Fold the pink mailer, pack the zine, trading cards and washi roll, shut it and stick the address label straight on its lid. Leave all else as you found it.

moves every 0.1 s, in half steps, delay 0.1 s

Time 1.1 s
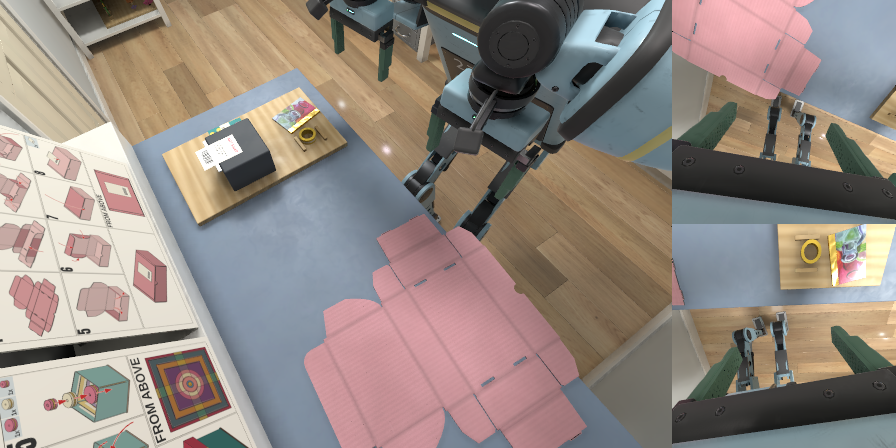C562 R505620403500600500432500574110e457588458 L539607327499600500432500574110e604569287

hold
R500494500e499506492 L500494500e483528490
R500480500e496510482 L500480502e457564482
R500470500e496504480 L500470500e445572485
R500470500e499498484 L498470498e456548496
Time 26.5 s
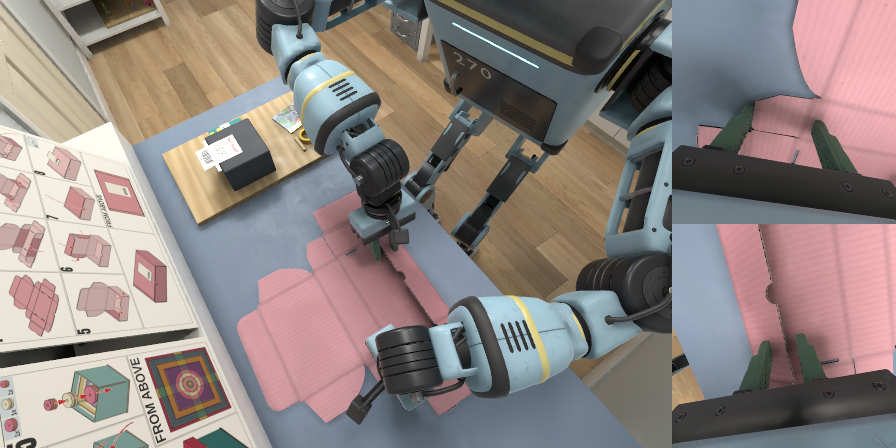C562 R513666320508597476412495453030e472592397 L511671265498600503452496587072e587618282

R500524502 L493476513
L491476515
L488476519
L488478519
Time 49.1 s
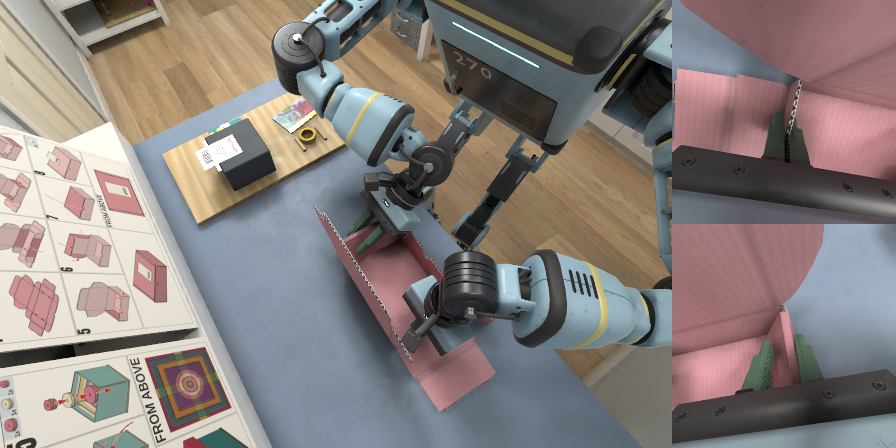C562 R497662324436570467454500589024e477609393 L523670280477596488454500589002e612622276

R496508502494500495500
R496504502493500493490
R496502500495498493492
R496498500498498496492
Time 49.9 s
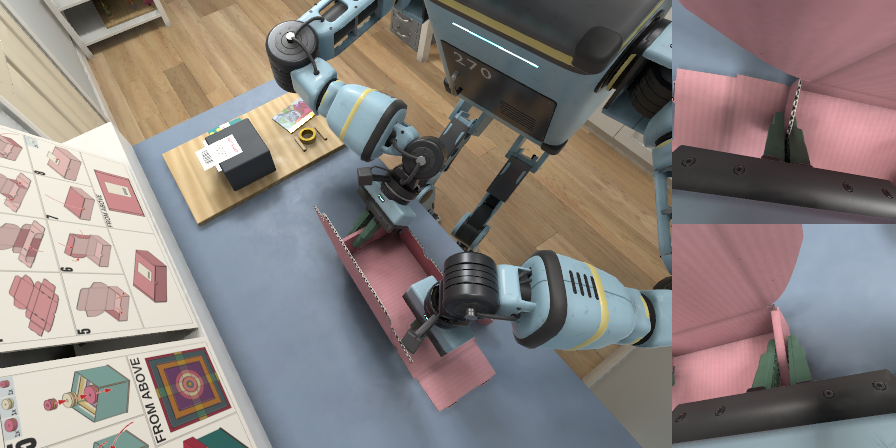C562 R496663325439570462453507588011e474611397 L523670280476597488454499589002e612622276

hold
hold
R500498496504498502500e505488492
R500498496512498505500
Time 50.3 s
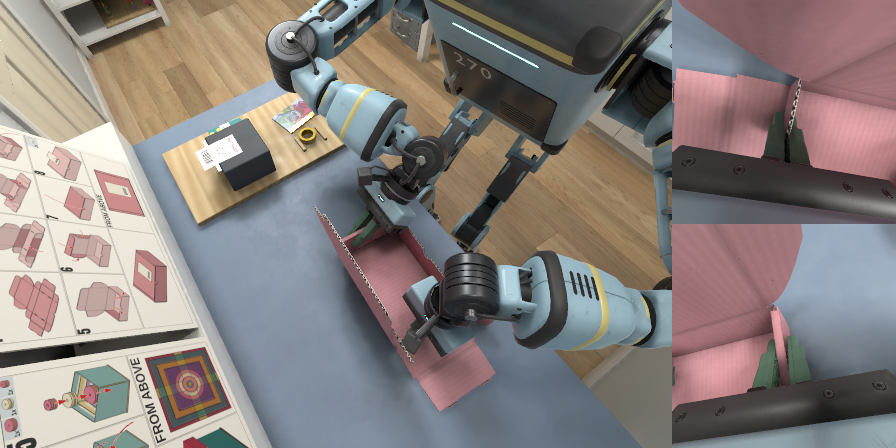C562 R496663325439570463454506588011e474611397 L523670280476596489454499589002e612622276

R500500496510498505500
hold
hold
R498512498500500500507
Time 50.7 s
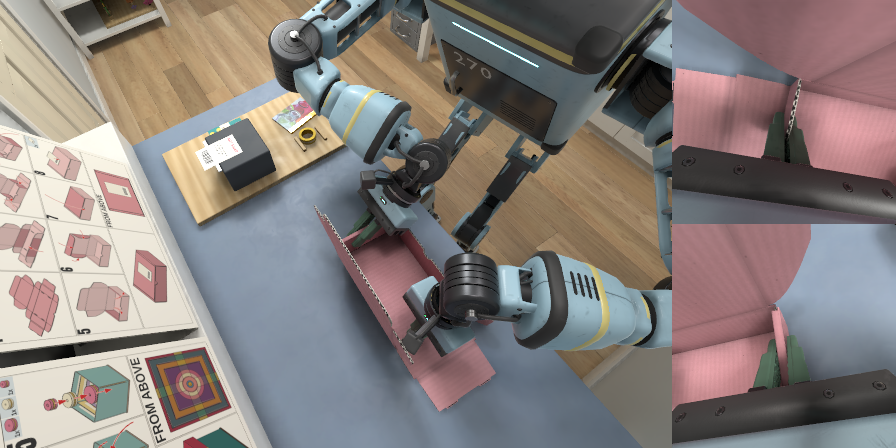C562 R496662325437570467453500588010e475609394 L523670280476597489454499589002e613622276

R498522500
R496530502
R496536504
R496532504
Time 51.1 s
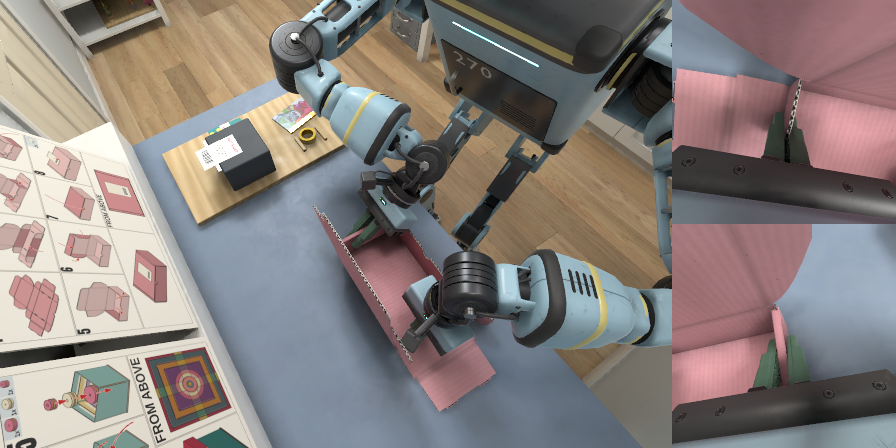C562 R496664326436569466453500588010e475610395 L523670280477597488454500589002e612622276

hold
hold
R496516502
hold
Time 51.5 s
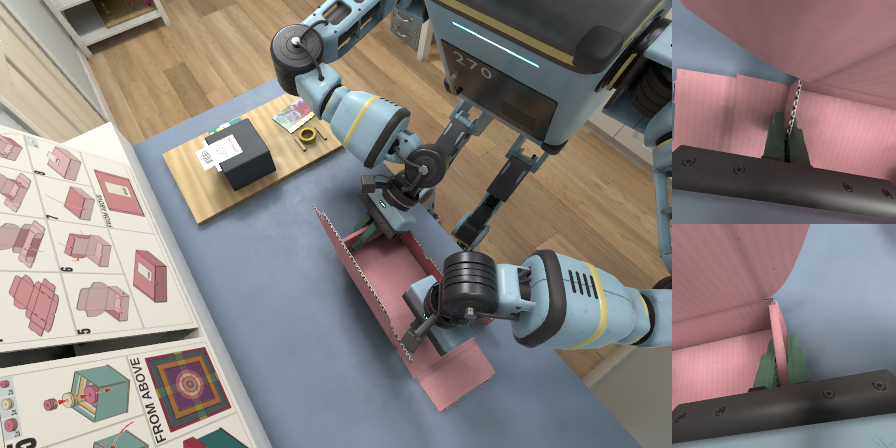C562 R496666326437570467453500588010e476611395 L523670280477596488454500589002e612622276

hold
R496522504
R496526504
R496524504
hold
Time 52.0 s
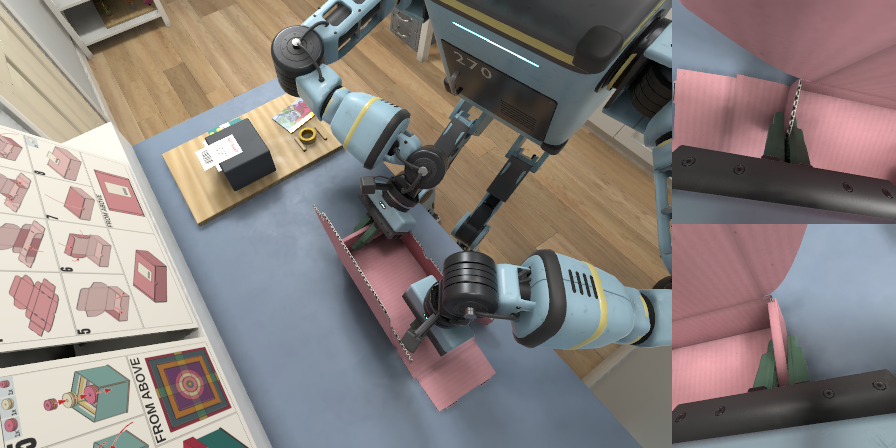C562 R496667326437570467453500588010e476612395 L523670280477596488454500589002e612622276

hold
R496526504
R494528503
R494528503
hold
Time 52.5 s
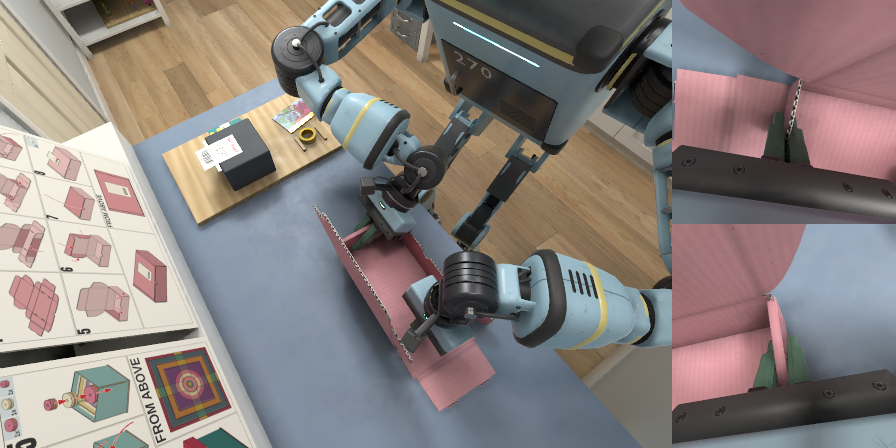C562 R496668326437571467453500588010e476613395 L523670280476596488454500589002e612622276

hold
R494526503 L496504498500500500500
hold
L496504498
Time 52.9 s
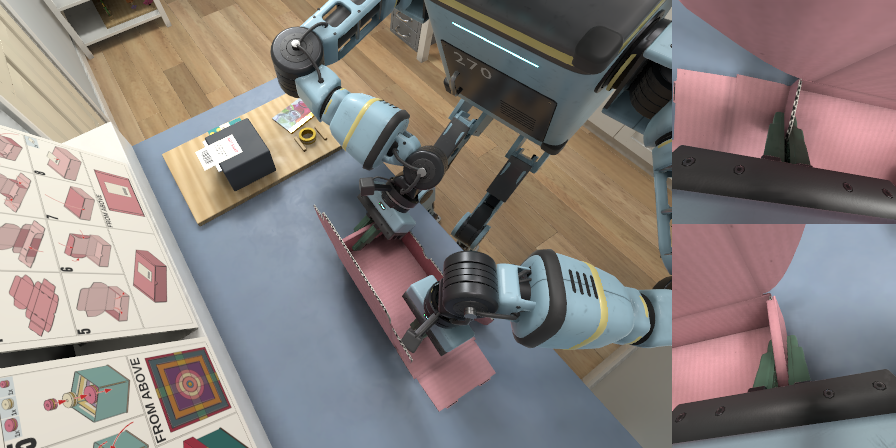C562 R496668326438571467453500588010e476613395 L523670280476596488454500589002e612622276

hold
L498502500
hold
hold
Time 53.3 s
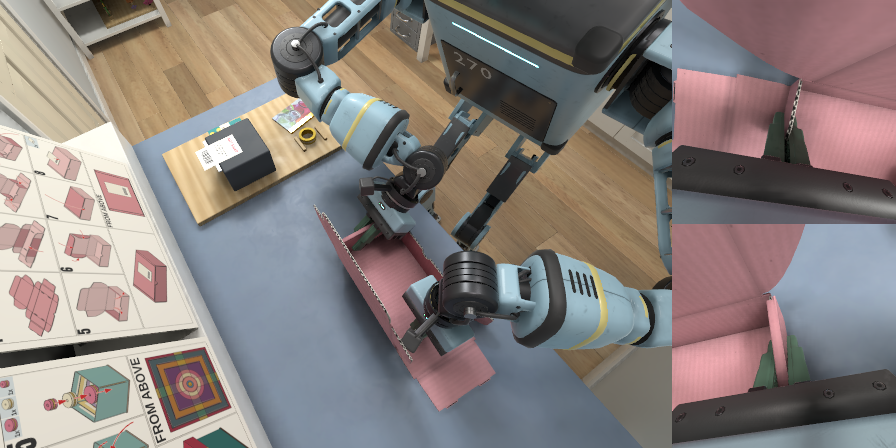C562 R496668326438571467453500589010e476613395 L523670280476596488454500589002e612622276

hold
R494520503500498502490 L498502500500500500518
R494516503 L500498500500500498500
R494512503 L508484505503502494500
R494508503 L513464507
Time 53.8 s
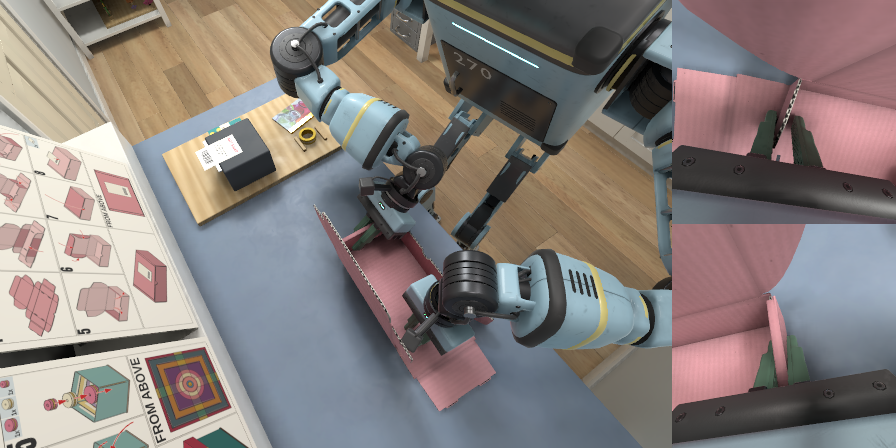C562 R496668326438571467453500588009e475613395 L523670280478597488454500589021e612622276

L515448507
R490506503 L513442509502500500480
R467506513 L507450515514502499500
R437506524 L498462526524502498500
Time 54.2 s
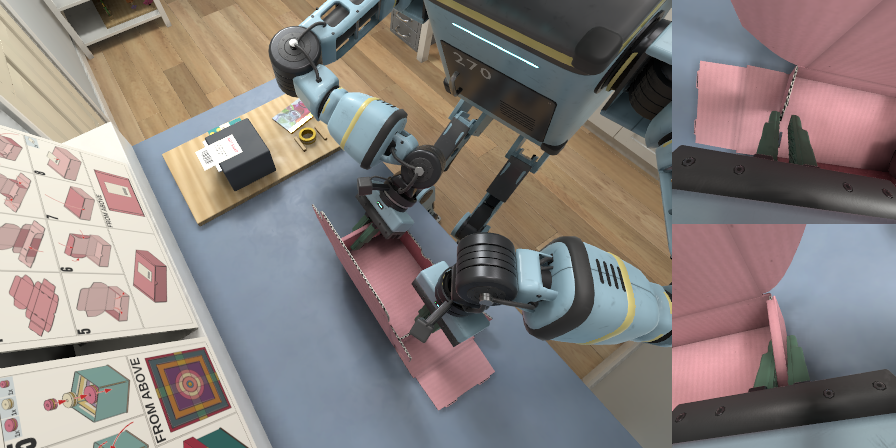C562 R496668326438571467453500588009e475613396 L526660282478597489454500589012e613618275

R423508531e457490556 L493476537528500499500
R423508531500498502500e461484555 L491488549530500499500
R423508529 L493496554530500499500
R421508531 L491496553530500499500
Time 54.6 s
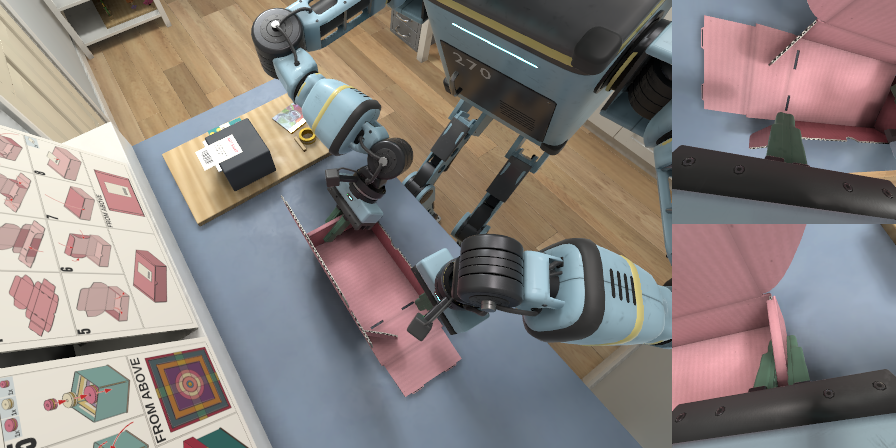C562 R480668332439571466452500588009e467610406 L525653292479597512455479587000e612618275

R423508531500498502500 L491496553530502499500
R427508529e475492554 L491494553530502499500
R452512520 L491492553528500499500e489512505
R481514510 L492494547526500498500e487510505
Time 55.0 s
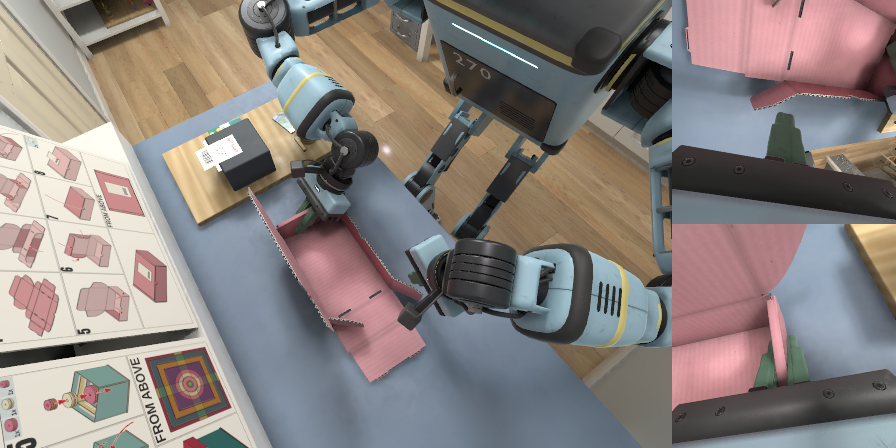C562 R465668337439571466451501587009e460608418 L523652304480592534456461581000e609621276

R495516506 L495498528518502500500e494506503
L497500510
hold
hold
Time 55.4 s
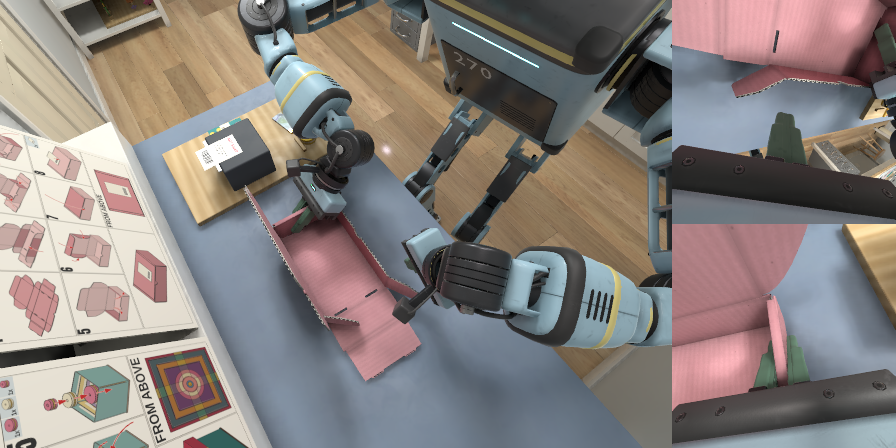C562 R464668338439571465451501587009e460607420 L522651309481588543456453577000e608622277

hold
hold
hold
L498502500
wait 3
L496528498
L496554498500498498500
L496564496
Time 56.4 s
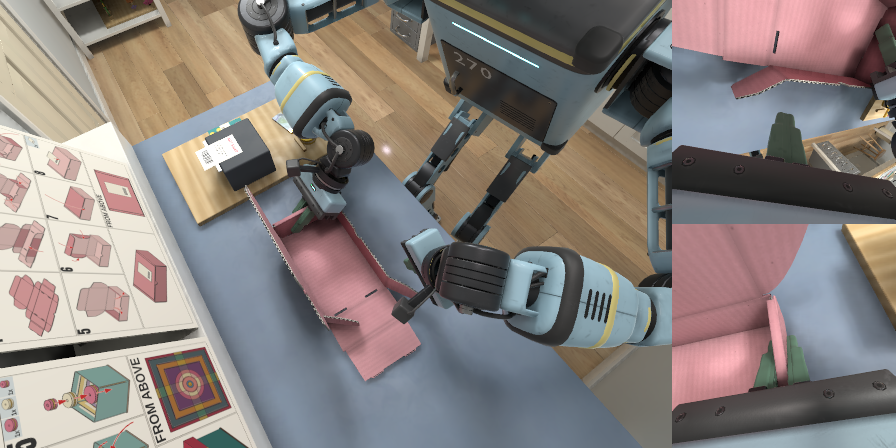C562 R464668338439571465451501587009e460607420 L522653309480588543457453577000e608623277

L495556487
L499536468498500500500
L499512448
L481502440
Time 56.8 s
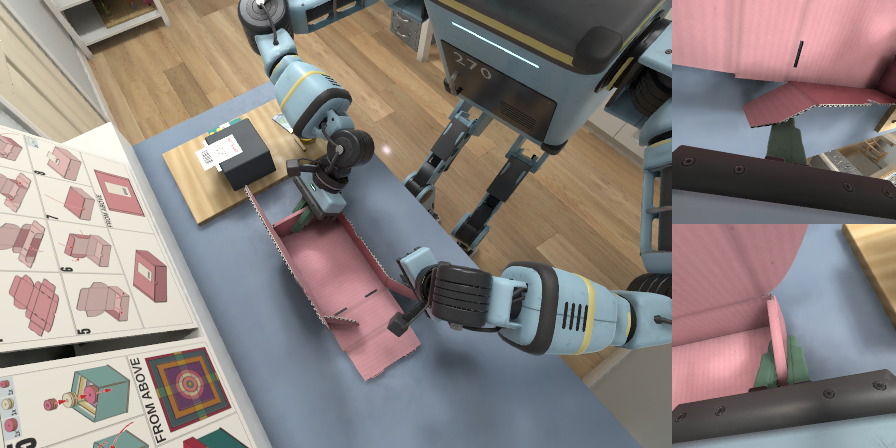C562 R464668338439571466451501587009e460607420 L522665305481588543455453576000e609628278

L463502446
L445500463
L439500484
L441502505
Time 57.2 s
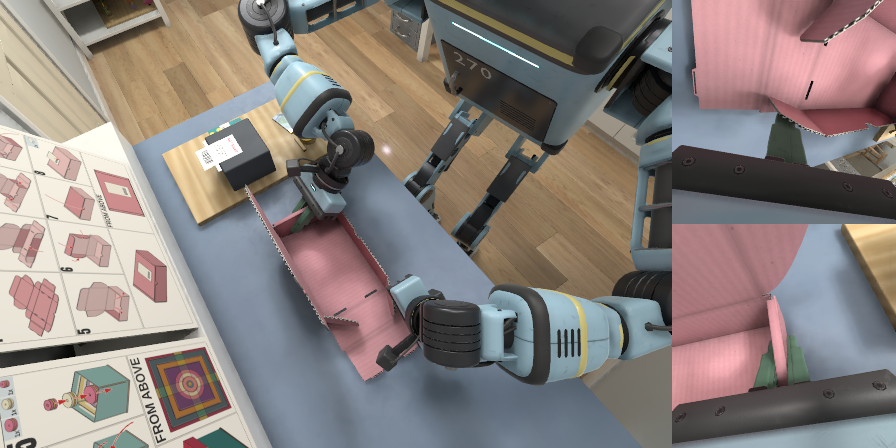C562 R464668338439571466452501588009e460607420 L515665294481588543456453576000e602626279

L448500519
L459500532e465496511
L470500539e477498508
L484502545e489504505
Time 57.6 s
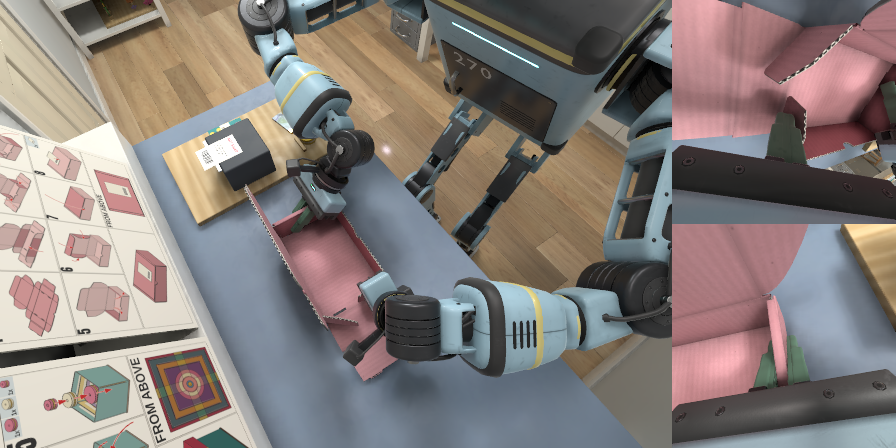C562 R464668338439571466452501588009e460607420 L504665298481588543455454577000e591625283

L496502546
L506502541
L511500533
L508500521
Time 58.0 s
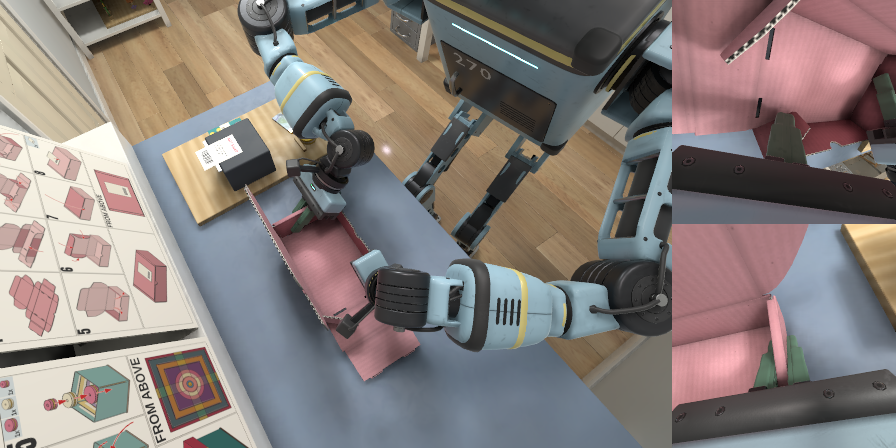C562 R464668338439571466452501588009e460608420 L502665307481589542455454577000e590627283

L501494506500500502500
L491462491495504514500
L484430478489508527500
L485436450485508533500
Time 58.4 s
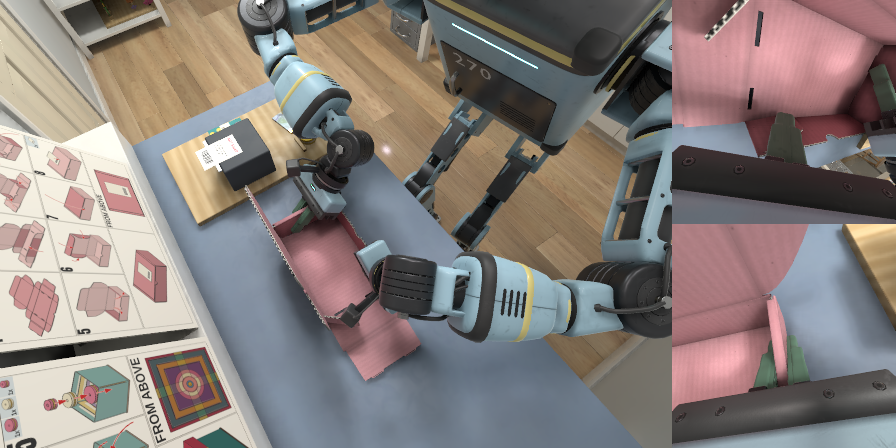C562 R464668338439571465451501587009e460607420 L503661309478588541458453578000e592626282

L489462425485508533500
L492486409485508533500
L493500403485508535500
L493510403485508535500e541506492
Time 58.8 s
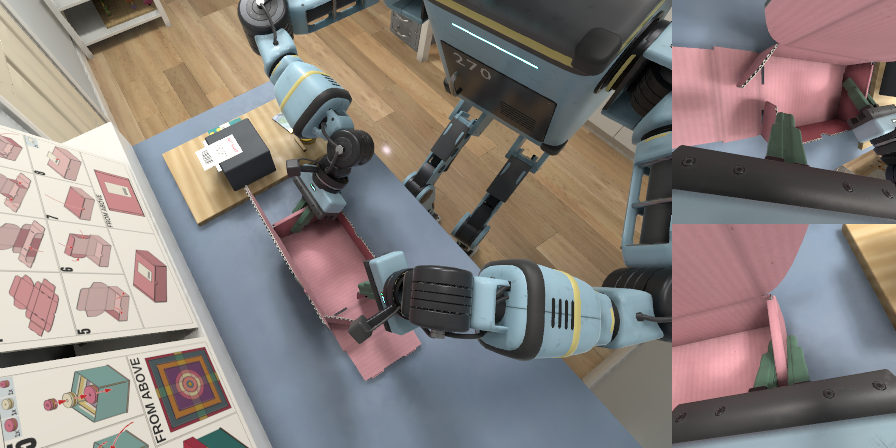C562 R464668338439571465451501587009e460607420 L501652295458585533475454585000e599624279

L486516408485508533500
L469532423485508533500
L452550449487506531500
L450556499490504521500
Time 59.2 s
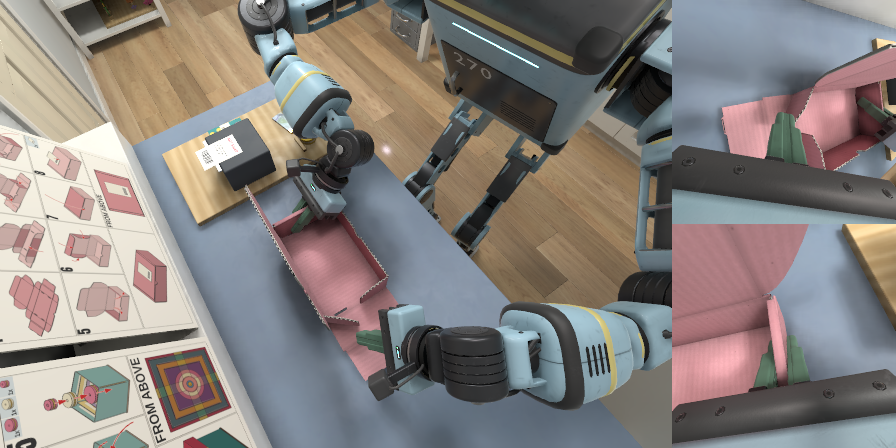C562 R464668338439571465451501587009e460607420 L497655275440575527492460591000e605627279

L462550545
L490530563507496495500
L519510560517490486500
L521502552520486484500
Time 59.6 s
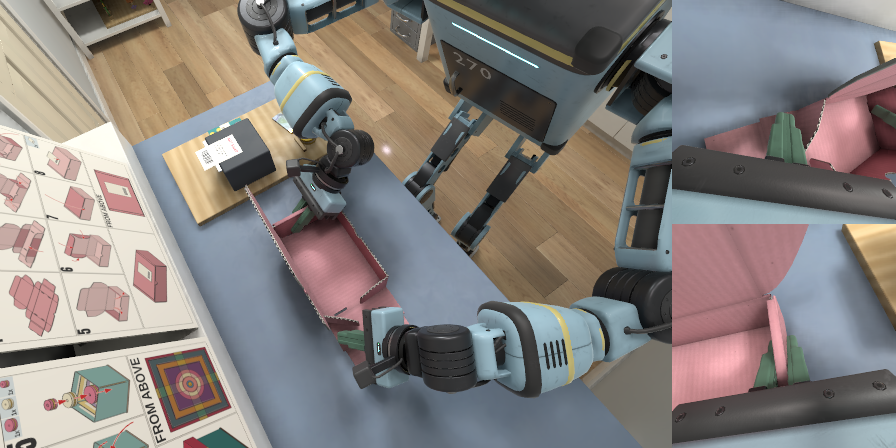C562 R464668338439571465451501587009e460607420 L490664279434570526497463593000e602634282

L506500547514484483500
L488502545500478482500
L478502542488472483500
L468502537481472488500e457482504
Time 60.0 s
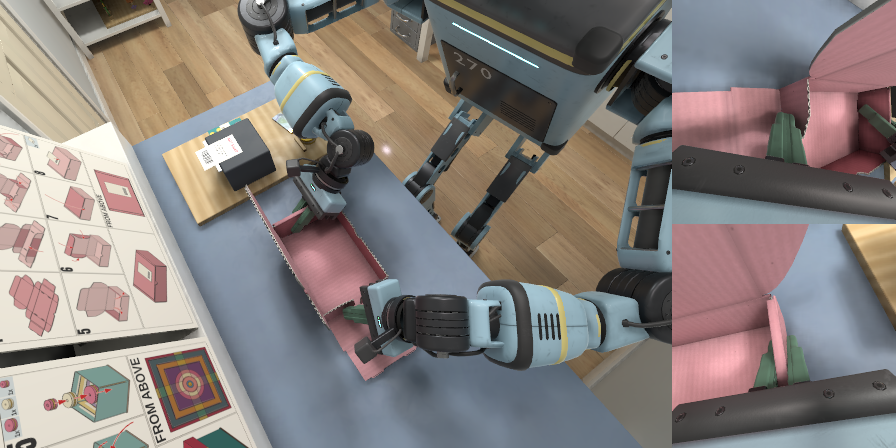C562 R464668338439571465451501587009e460607420 L492665291440577524478456587000e602633282

L461500527477474492500
L461500514472482495500
L465500507472488497500
L478500502482494500500
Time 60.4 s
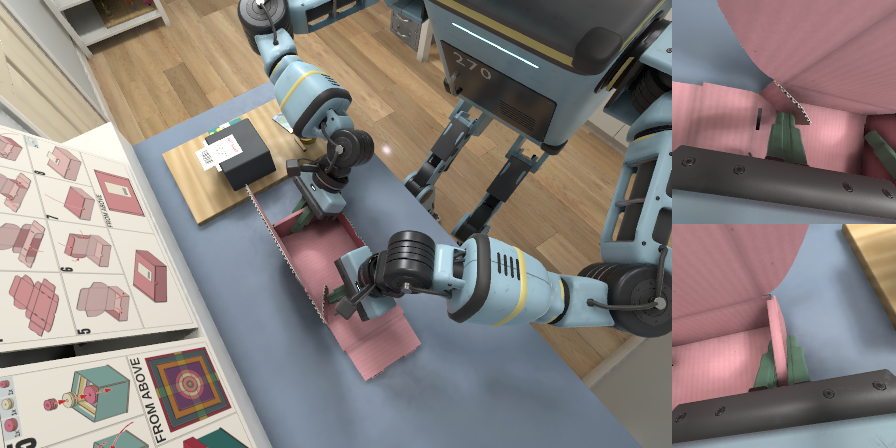C562 R464668338439571465451501587009e460607420 L485665297443582498459474587000e592630284

L494494501
L512462503500500500500
L526430502
L542430484504500500500
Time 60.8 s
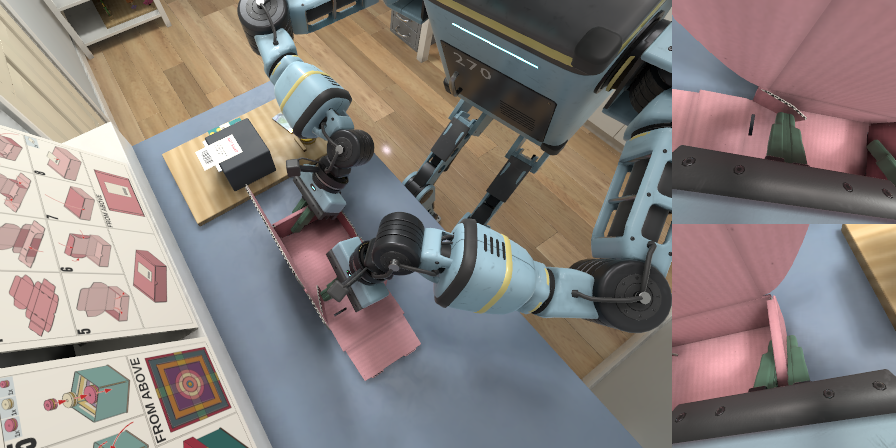C562 R464668338439571465451501587009e460607420 L483662298444582490457480588000e589629285

L556454461510500499500
L561480443514500499500
L562496435518500500500e574492477
L563506431520500500500e576492481
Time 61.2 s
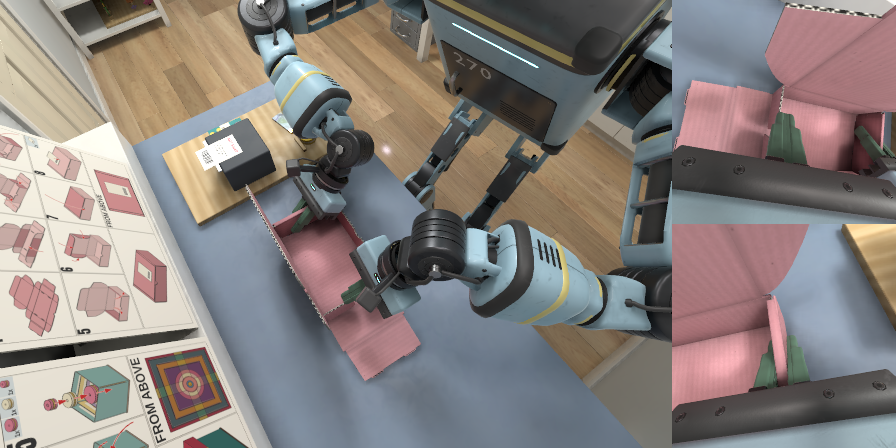C562 R464668338439571466451501587009e460607420 L495650291443582495457475587000e600625279

L561512429520500500500
L555526429520500498500
L549536428518500498500
L544542432518500500500
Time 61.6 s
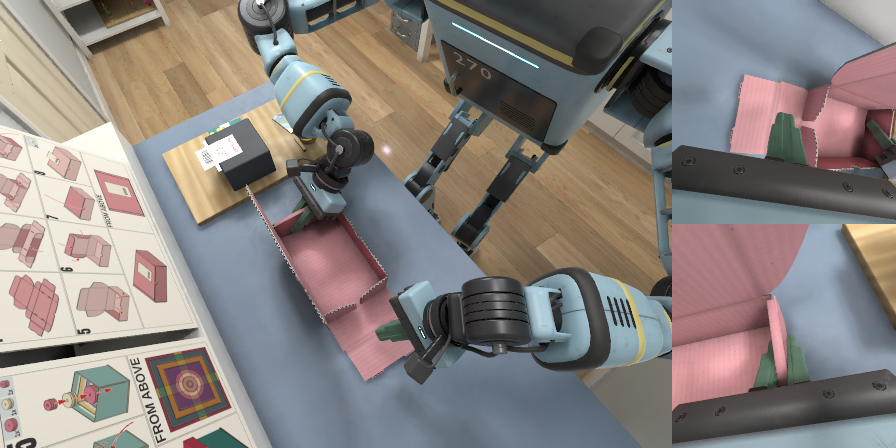C562 R464668338439571466451501587009e460607420 L508653276444582508456463582000e615624276

L542542436518500500500
L526526460
L507510487504500500500
hold
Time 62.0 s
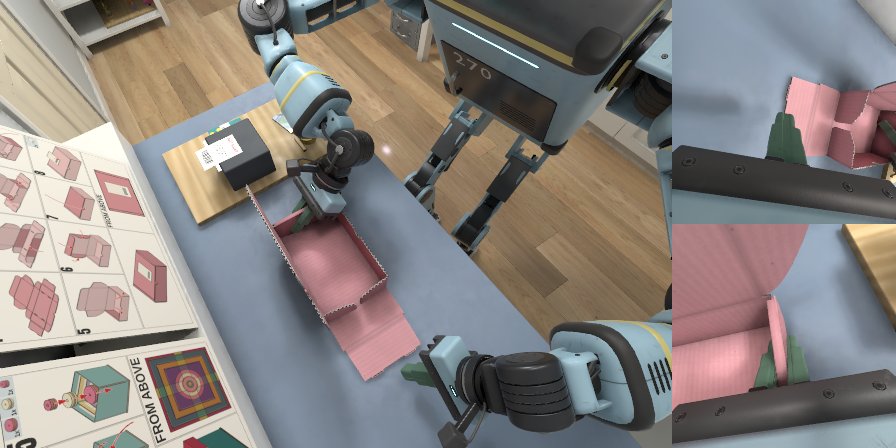C562 R464668338439571466451500587009e460607420 L517661263444581517457453577000e621626277

hold
R496516504496500502500 L483512490496496504500
R496516504492500499500 L465524483493494507500
R495516506488500497500 L458528480493494509500
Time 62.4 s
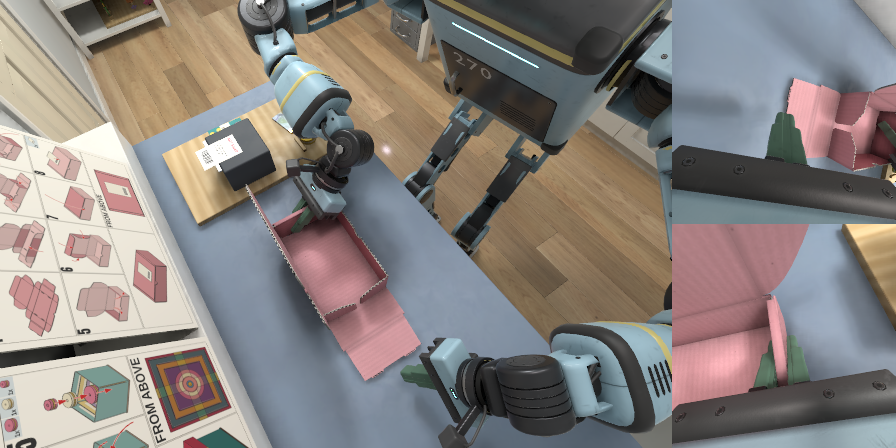C562 R464668338439571465451502587009e459608420 L516662262442580516457453577000e620627277

R495516506490500497500 L459524482493494509500
R496516504494500499500 L470516499
L480508518498498502500
L488502519500498502500e500500500
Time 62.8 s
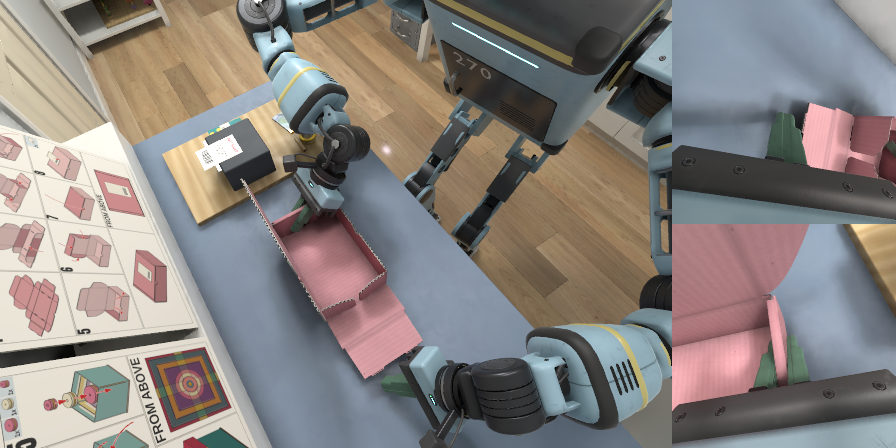C562 R464668338442571460451509587009e458609424 L507667260437577511456454577000e615630279

L491500515e500496498
R498516504504500504500 L493490509502500500500
R498516502507500507500 L493482509504500502500
R498516502509500509500 L488470517506500505500
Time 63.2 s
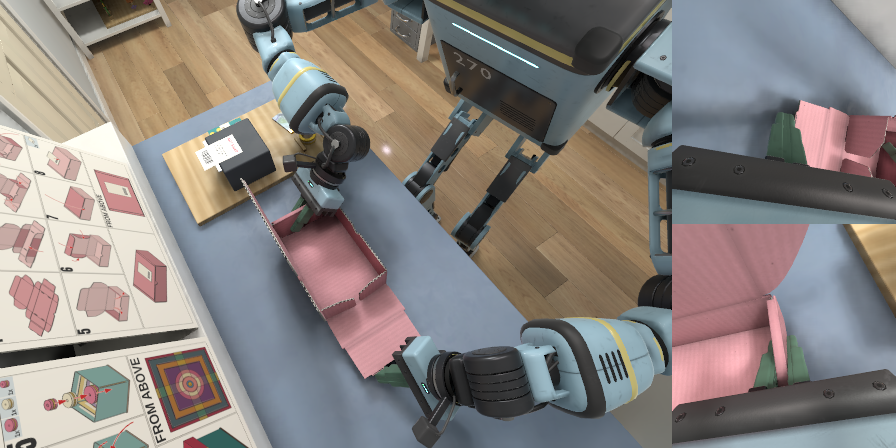C562 R464668338442571461451508587009e458609423 L506666263437577510456453577000e615630278

R498516502509500509500 L486462525505500507520
L483462527505498511500
L483468527505496511540
L481476532507496509500
